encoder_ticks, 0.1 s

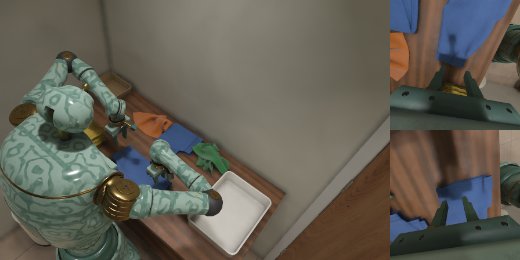R joints 73 44 -84 131 106 -113 36, 342 -154 111, 0 0 -100, -100 7 0, 35. L joints 109 32 -111 128 112 -85 29, 353 107 163, 0 0 -100, -100 0 0, 44. Torso joints 319. Base. Camera -179 -615 1249, 57 34 -75, 61 -78 10
2874,2551,1087,3537,3249,760,2461,35,3285,2411,781,3503,3327,1078,2383,44,319,0,0,2048

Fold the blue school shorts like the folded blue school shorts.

2840,2545,1095,3481,3204,782,2397,32,3285,2411,781,3502,3327,1078,2383,44,319,0,0,2048
